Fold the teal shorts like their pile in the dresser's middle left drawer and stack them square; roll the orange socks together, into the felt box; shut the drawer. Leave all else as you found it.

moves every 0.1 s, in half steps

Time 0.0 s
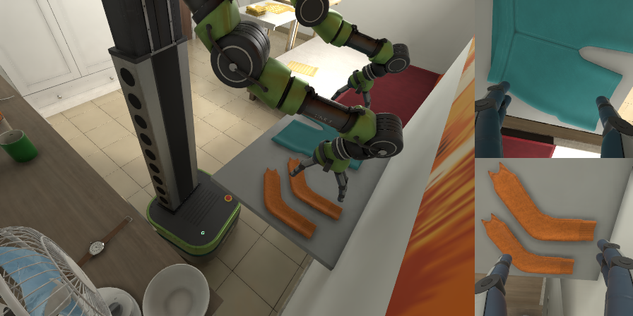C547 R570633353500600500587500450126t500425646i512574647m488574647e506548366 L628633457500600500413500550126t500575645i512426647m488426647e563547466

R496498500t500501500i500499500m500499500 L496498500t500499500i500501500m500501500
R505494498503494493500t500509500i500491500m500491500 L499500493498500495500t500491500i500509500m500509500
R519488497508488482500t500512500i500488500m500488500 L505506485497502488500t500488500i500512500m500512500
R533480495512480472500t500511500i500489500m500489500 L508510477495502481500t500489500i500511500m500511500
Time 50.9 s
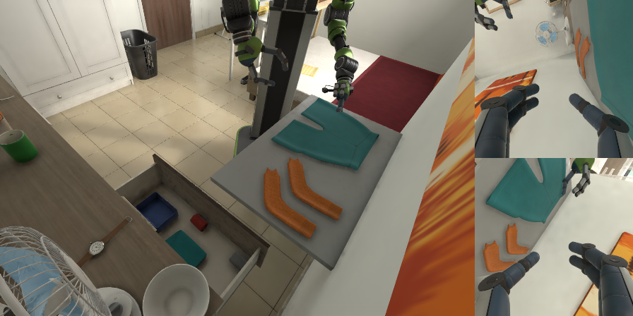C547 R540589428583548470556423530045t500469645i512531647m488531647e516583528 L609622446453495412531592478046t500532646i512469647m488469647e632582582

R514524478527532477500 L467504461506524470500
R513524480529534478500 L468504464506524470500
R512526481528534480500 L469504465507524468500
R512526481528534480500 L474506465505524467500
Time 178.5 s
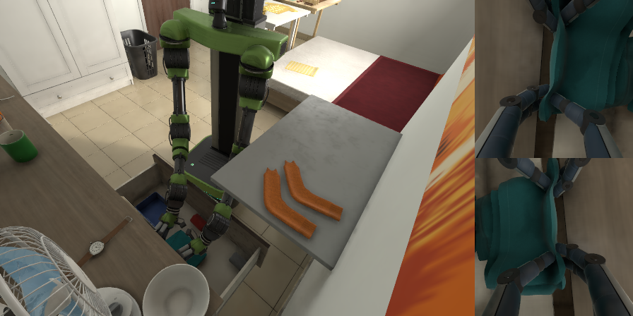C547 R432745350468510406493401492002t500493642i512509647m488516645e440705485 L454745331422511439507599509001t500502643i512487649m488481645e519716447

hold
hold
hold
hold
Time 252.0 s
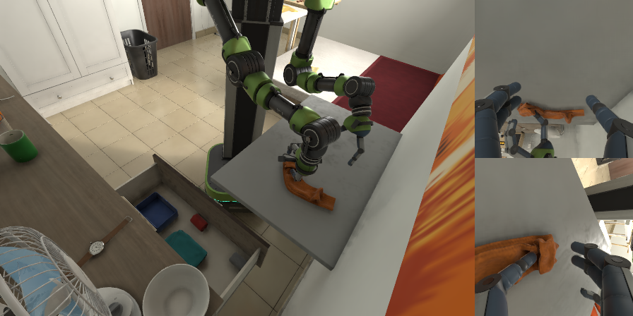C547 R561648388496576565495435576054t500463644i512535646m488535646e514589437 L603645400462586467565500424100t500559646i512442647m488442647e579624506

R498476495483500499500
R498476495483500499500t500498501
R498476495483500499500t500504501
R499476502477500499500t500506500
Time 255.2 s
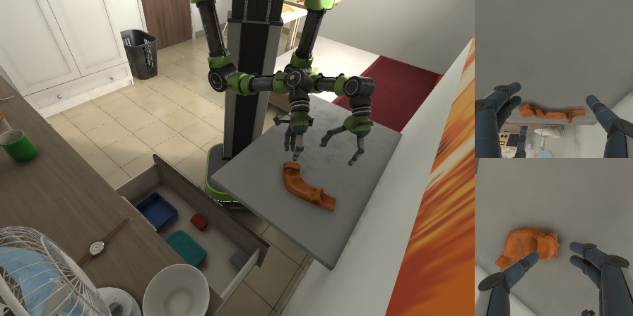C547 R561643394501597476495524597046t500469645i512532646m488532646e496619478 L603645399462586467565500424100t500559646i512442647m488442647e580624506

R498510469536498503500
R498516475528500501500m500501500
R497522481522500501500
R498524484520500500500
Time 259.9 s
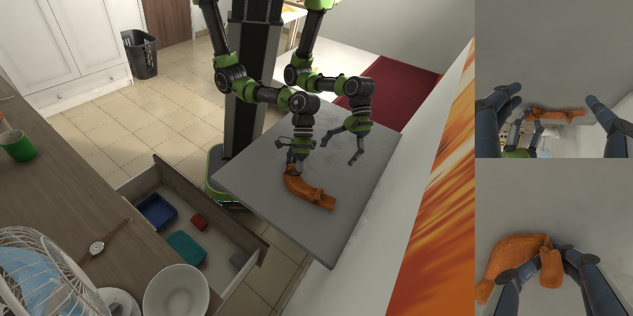C547 R561653385501600499494501600000t500487645i512503647m488505647e502614465 L603645399463587468565500424096t500557646i512444647m488444647e580624505

R495496502503502484500t500523488i500480489m500482490 L479486438515486487500i500505500m500505500
R495494502502500479500i500481490 L473482423517484481500t500495500i500505500m500505500
R495492502503500477500t500522489m500483491 L471478417520482480500t500495500i500505500m500505500
R496490500501500477500 L469478415520482480500t500495500i500505500m500505500
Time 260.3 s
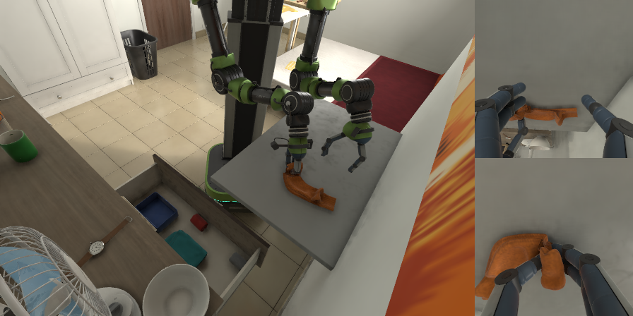C547 R561653385511599501494499600000t500487645i512503647m488504646e499615466 L600643387474593474572501430084t500551646i512450647m488450646e584624493

R496488500501500477500 L469478415520480480500t500495500i500505500m500505500
R497488503501500477500 L469480415520480480500t500495500i500505500m500505500
R495490502501500477500 L468484418518482479500t500495500i500505500m500505500
R495492502501500477500 L463494420518484479500t500495500i500505500m500505500
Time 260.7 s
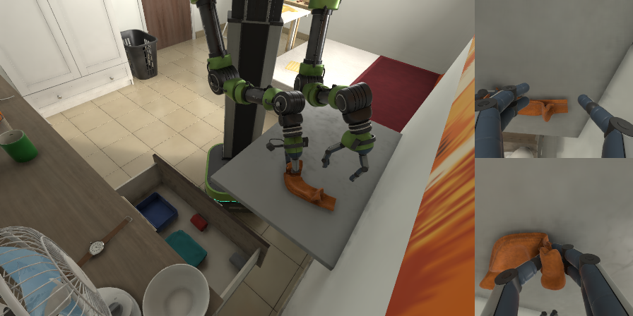C547 R561651385524597502494499600000t500487645i512503647m488504646e496617468 L596640373486598483579500438073t500545646i512455647m488456646e585621474

R495496502501500478500 L459504423517486481500t500495500i500505500m500505500
R497496503501500478500 L456510426517486481500t500495500i500505500m500505500
R497498501501500478500 L456512426517486481500t500495500i500505500m500505500
R497498503501500478500 L455514428517488481500t500495500i500505500m500505500
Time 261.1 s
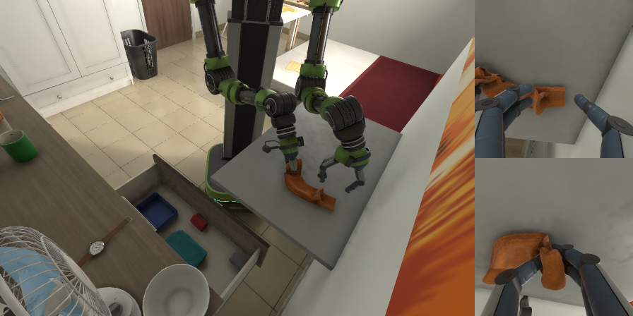C547 R561651385535593503494499600000t500487645i512503647m488504646e492618469 L590642361497600492583498445061t500540646i512461647m488461646e581616459

R497498501502502481500 L460516437515490485500t500495500i500505500m500505500
L467522460t500495500i500505500m500505500
L478528481504496495500t500495500i500505500m500505500
R498498504499500497500 L485532495t500495500i500505500m500505500
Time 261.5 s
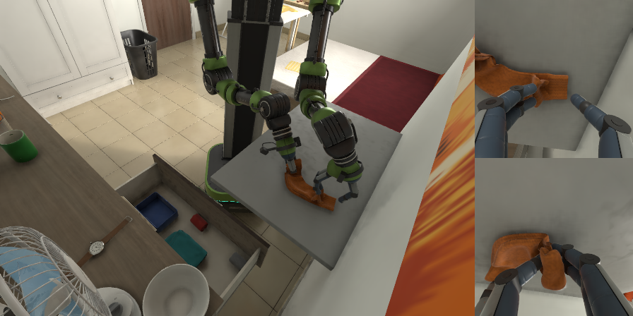C547 R561651384542591503495499600000t500487645i512503647m488504646e490619471 L585646354503600498585497448050t500534646i512466647m488467646e577610448

L487530501t500495500i500505500m500505500
L487524505t500495500i500505500m500505500
L486516507t500495500i500505500m500505500
L488512508t500495500i500505500m500505500
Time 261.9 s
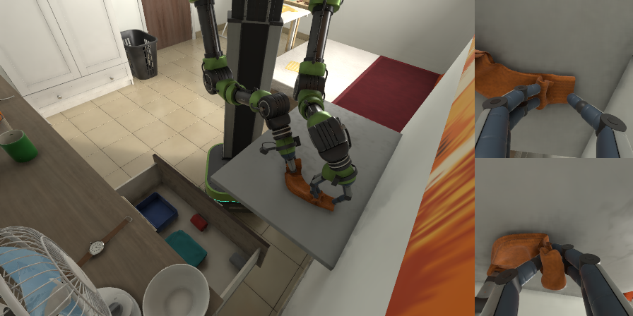C547 R561651385542591503495499600000t500487645i512503647m488504646e490619471 L583650354503600498585496448039t500528646i512472647m488472647e576610449

L488510508t500495500i500505500m500505500
L488510508t500495500i500505500m500505500
L490508509t500495500i500505500m500505500
Lt500495500i500505500m500505500
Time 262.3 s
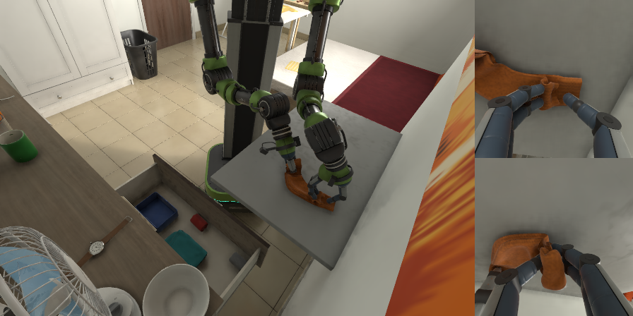C547 R561651385542591503495499600000t500487645i512503647m488504646e490619471 L581652355503600498585496448028t500523646i512477647m488477646e576611450

Lt500495500i500505500m500505500
Lt500495500i500505500m500505500
Lt500495500i500505500m500505500
Lt500495500i500505500m500505500
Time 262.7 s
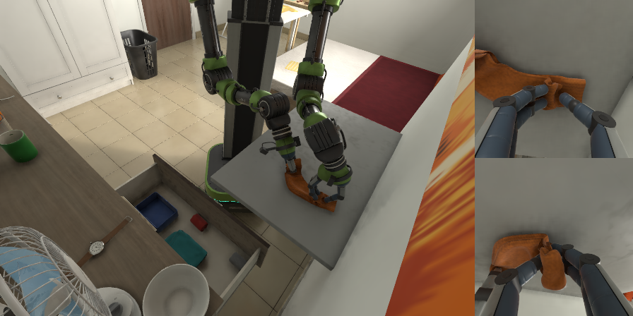C547 R561651385542591503495499600000t500487645i512503647m488504646e490619471 L581652355503600498585496448015t500516646i512483647m488484647e576611450

Lt500495500i500505500m500505500
Lt500496500i500505500m500505500
Lt500498500i500501500m500501500
L500498500t500494497i500505498m500504498
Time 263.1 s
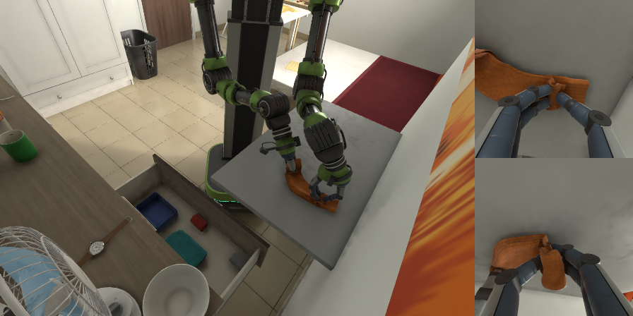C547 R561651385542591503495499600000t500487645i512503647m488504646e490619471 L581652355503600498585496448007t500512646i512488647m488488647e576611450

Lt500490495i500508497m500507497
hold
Lt500494498
Li500503499
Lt500497499
Lt500498500i500502500m500502500
L498500504504500506500t500499500m500501500
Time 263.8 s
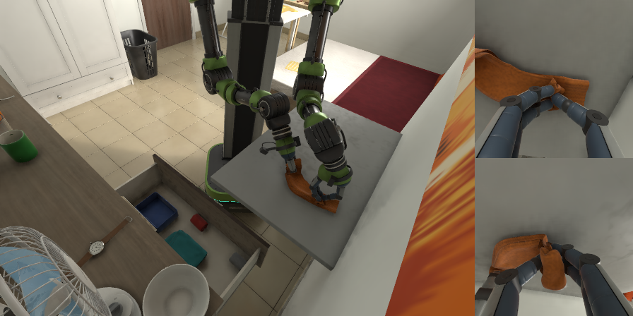C547 R561651385542591503495499600000t500487645i512503647m488504646e490619471 L581652355503600498585496448000t500505643i512492645m488492645e576611450

L497500503509500515500i500501500
L496502505513500521500t500500501
L497502503515500522500t500501501i500499500m500500501
L498500504511500516500t500502501m500499501
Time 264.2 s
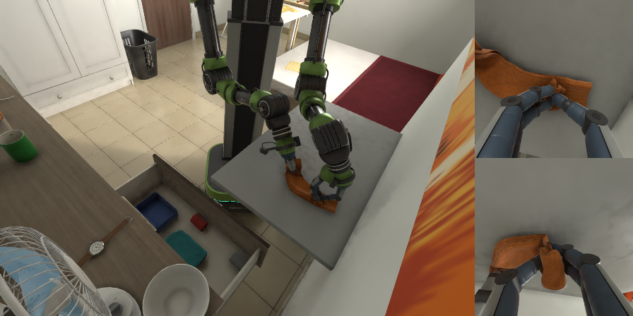C547 R561651385542591503495499600000t500487645i512503647m488504646e490619471 L580653355494600504585507448000t500506644i512492646m488492645e577609448

L498500504
hold
Lt500501501
Li500499501m500499501
Lt500501501
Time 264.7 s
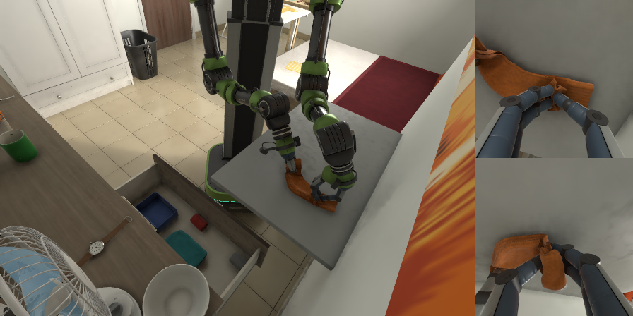C547 R561651385542591503495499600000t500487645i512503647m488504646e490619471 L580653356490599506585512448000t500508645i512491646m488491647e578609447

hold
L499500502
L499502502
L499504502
L502504501
L505504498
L509504495
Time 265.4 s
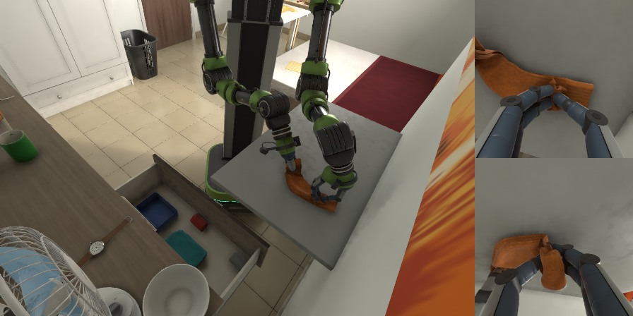C547 R561651385542591503495499600000t500487645i512503647m488504646e490619471 L580653355490599506585512448000t500508645i512491646m488491647e578609447

L511502494
L514502493
L516502494
L516502494i500501500
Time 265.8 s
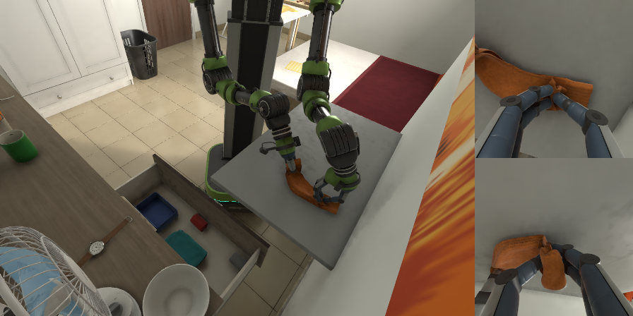C547 R561651385542591503495499600000t500487645i512503647m488504646e490619471 L582653354490599506585512448000t500507645i512490646m488490647e579608445

L514502493
L514502493
L515502491500500500500
L517502492
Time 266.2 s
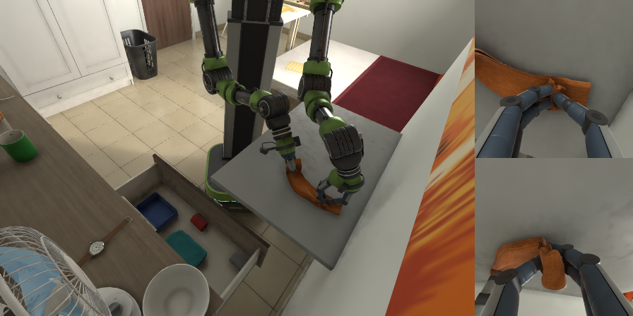C547 R561651385542591503495499600000t500487645i512503647m488504646e490619471 L585653353490599506585512448000t500507645i512490647m488490647e580607444

L517502492
L517502492
L515502491
L514502493
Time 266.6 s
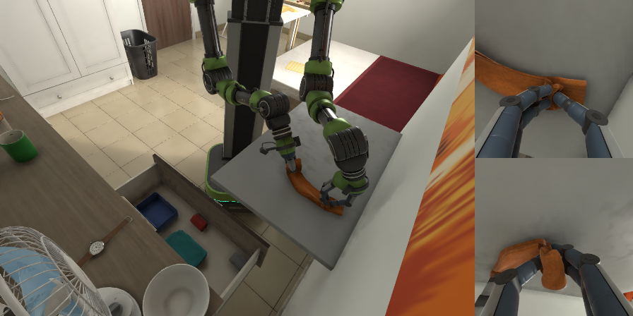C547 R561651385542591503495499600000t500487645i512503647m488504646e490619471 L587653351490599507585512448002t500508645i512489647m488489647e581606443

L514502493
L514502493
hold
hold
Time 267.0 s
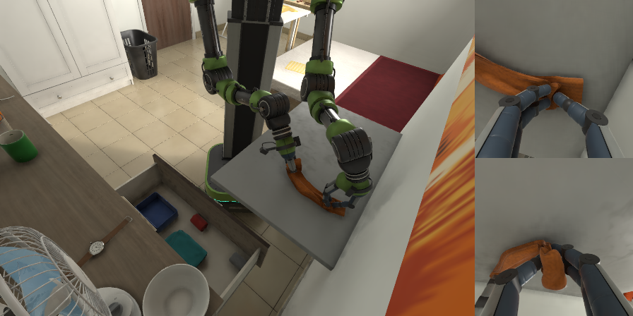C547 R561651385542591503495499600000t500487645i512503647m488504646e490619471 L589653350490599507585512448003t500508645i512487648m488488647e581605442

hold
hold
L503492503494500499500i500504499
L501480507489500500500t500511502i500494501m500492501
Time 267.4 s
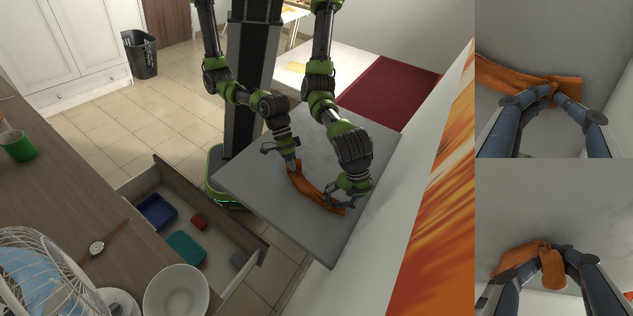C547 R561651384542591503495499600000t500487645i512503647m488504646e490619471 L589653350490599506585512448003t500508645i512487648m488489647e582605442

L500470511486500498500t500532503i500474502m500474502
R499496502499500502500 L500462515483500499500t500546500i500461500m500458500
R501490498499500508500 L510462537480502502500t500537499m500466499
R502484494498500514500 L526462561476506505500t500524497i500475497m500475497
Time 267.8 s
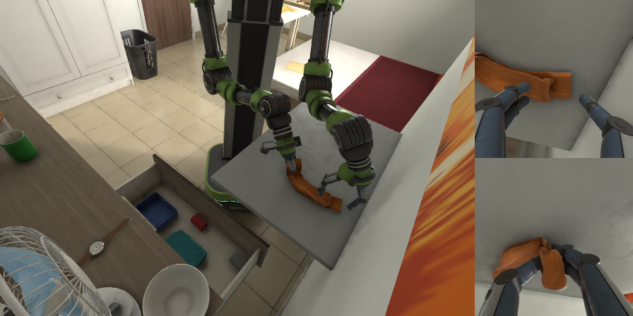C547 R561650384540592503495499600000t500487645i512503647m488504646e490619471 L590647353490599496584506447083t500552647i512452649m488451648e582609448

R504480491498498519500 L537464581473510508500t500511498
R505476489499498522500 L542464588472510510500
R505474489499498523500 L543466591472510510500
R505474489497500523500 L542468590474512510500
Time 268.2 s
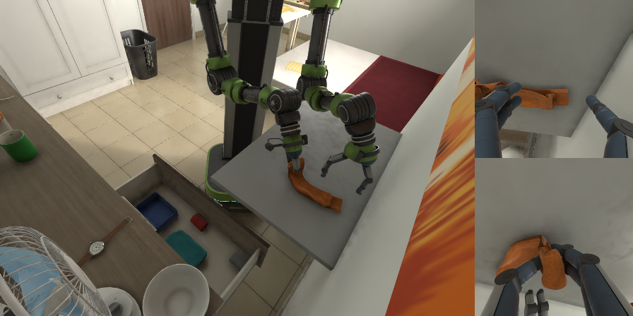C547 R561647382529596502494499600000t500487645i512503647m488504646e494617467 L597642366484597481581502441099t500559646i512442647m488443647e585618465

R505464489492502523500 L536482588477514512500m500499500
R505452489485502524500 L532498586482516512500
R505444489481502524500 L529510584484518513500
R505440489476502525500 L528514582485518513500
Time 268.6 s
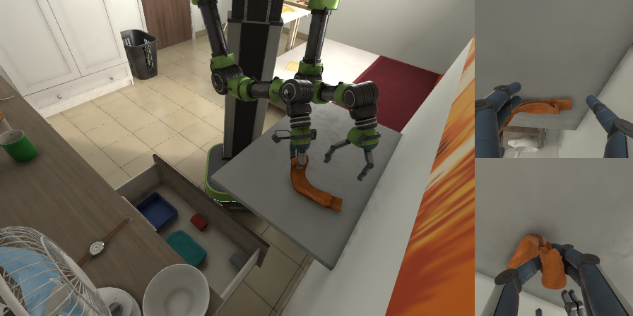C547 R562640380516599494494507600000t500487645i512503647m488504646e499614464 L602641380476593472575500434100t500559645i512442647m488442647e586623483

R506440487476502525500 L526516581485518513500
R507440488477502523500 L526516581485518513500
R507440488477502523500 L526518581486518511500
R507440490476502525500 L526516577488518512500
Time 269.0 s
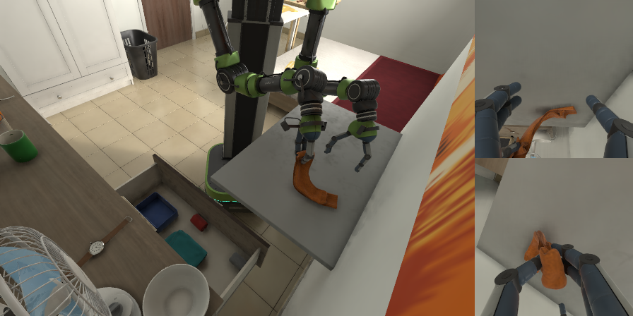C547 R563630377503598481494519598000t500487645i512503647m488504646e504612463 L606644393466589468568500427100t500559645i512442647m488442647e583625497

R503434497472500525500 L517512556
R502428505466498522500
R499424513464494523500 L501502513497502501500
R498420514462494523500
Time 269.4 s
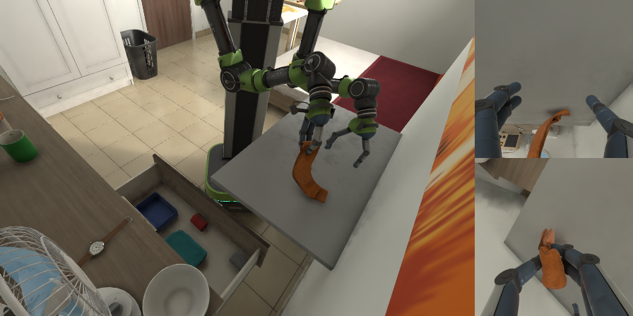C547 R564619377491593464489535593000t500487645i512502647m488504646e508611465 L608645398462587467565500424100t500559645i512442647m488442647e581625503

R497420516462494523500
R497420516462494523500
R498420514462494523500
R498424514464494522500
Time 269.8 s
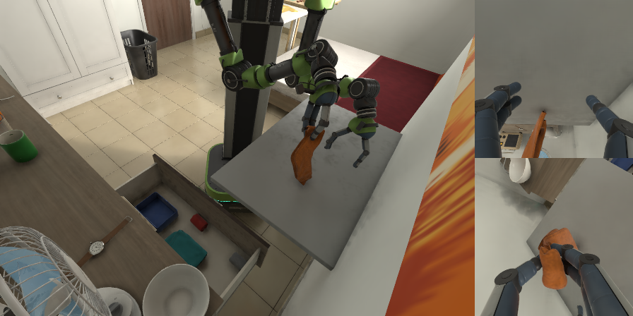C547 R563607379483583447481550585000t500487645i512502647m488504646e509612469 L608645398462587467565499424100t500559645i512442647m488442647e580625503

R498444510473494517500
R497468507
hold
hold
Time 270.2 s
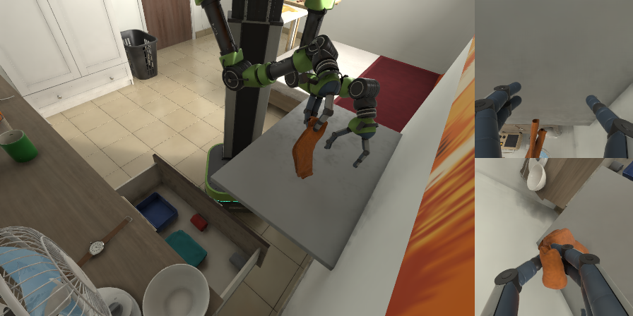C547 R563600380479575437475558578000t500487645i512502647m488504646e510613471 L608646398462587467565499424100t500559645i512442647m488442647e580625503

hold
hold
hold
hold
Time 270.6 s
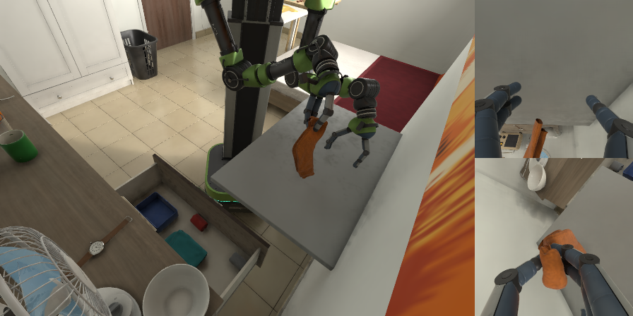C547 R563600380479575437475558578000t500487645i512502647m488504646e510613471 L608646398462587467565499424100t500559645i512442647m488442647e580625503

hold
hold
hold
hold
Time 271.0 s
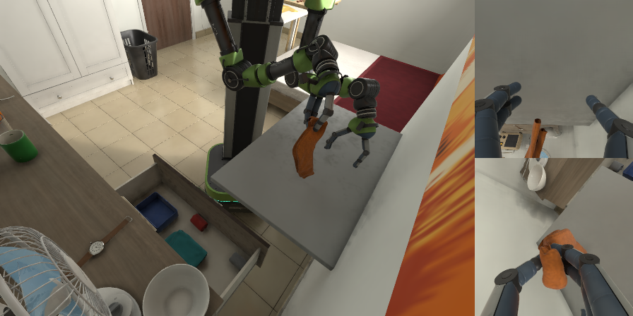C547 R563600380479575437475558578000t500487645i512502647m488504646e510613471 L608646398462587467565499424100t500559645i512442647m488442647e580625503

hold
hold
hold
hold
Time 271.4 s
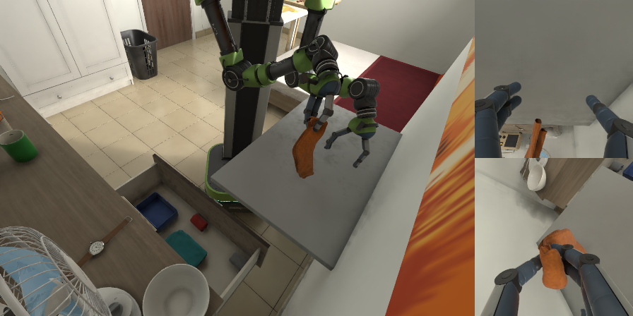C547 R563600380479575437475558578000t500487645i512502647m488504646e510613471 L608646398462587467565499424100t500559645i512442647m488442647e580625503

hold
hold
hold
hold
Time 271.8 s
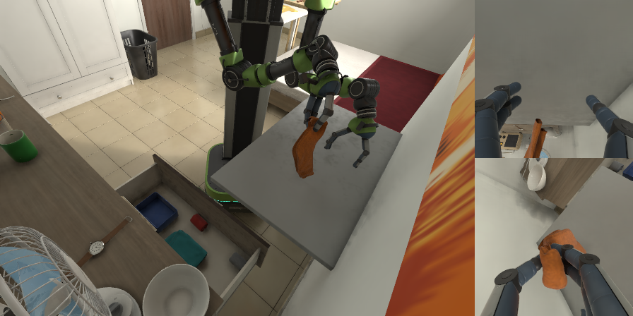C547 R563600380479575437475558578000t500487645i512502647m488504646e510613471 L608646398462587467565500424100t500559645i512442647m488442647e580625503

hold
hold
hold
hold
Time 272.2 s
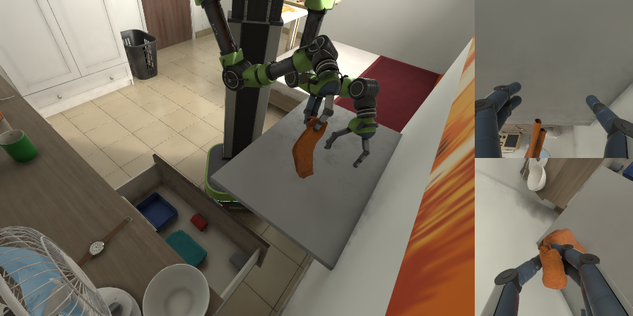C547 R563600380479575437475558578000t500487645i512502647m488504646e510613471 L608646398462587467565499424100t500559645i512442647m488442647e580625503

hold
hold
hold
hold
hold
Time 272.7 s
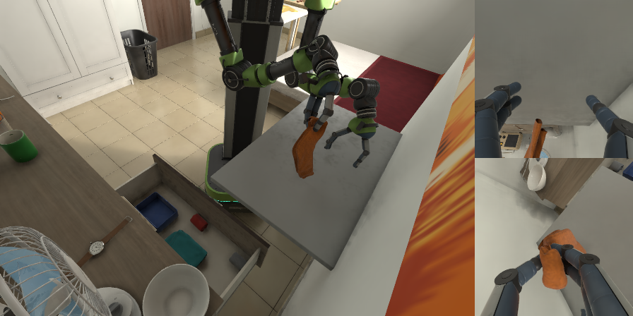C547 R563600380479575437475558578000t500487645i512502647m488504646e510613471 L608646398462587467565499424100t500559645i512442647m488442647e580625503

R499498517503512499500
R499500532505522498500
R502500545510532498500
R503500549510534498500
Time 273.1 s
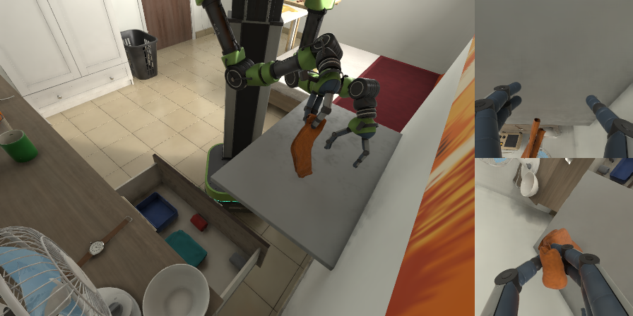C547 R563601384473577443485556582000t500487645i512502647m488504646e512612471 L608646398462587467565499424100t500559645i512442647m488442647e580625503

R502498551512536498500
R500500550512534498500
R501502544510532498500
R499508537508528497500
